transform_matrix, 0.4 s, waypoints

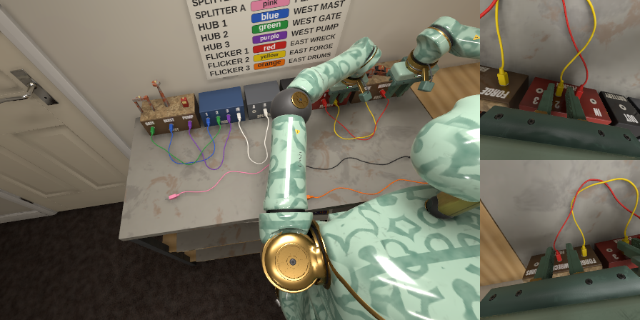R 594 -223 104, 14 0 -99, 0 100 0, 24. L 647 -63 60, 21 0 -98, 0 100 0, 23. Base. Camera 83 296 692, 51 2 -86, -13 -99 -9
right matrix: -0.990 0.003 0.138 0.594 0.003 1.000 -0.004 -0.223 -0.138 -0.004 -0.990 0.104; gripper: 0.024
left matrix: -0.978 -0.001 0.210 0.647 0.000 1.000 0.001 -0.063 -0.210 0.001 -0.978 0.060; gripper: 0.023
base: 0.000 0.000 0.000

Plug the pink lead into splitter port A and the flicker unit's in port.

right matrix: -0.990 0.003 0.139 0.594 0.003 1.000 -0.004 -0.223 -0.139 -0.004 -0.990 0.104
left matrix: -0.978 -0.001 0.210 0.626 -0.001 1.000 0.002 -0.062 -0.210 0.001 -0.978 0.089
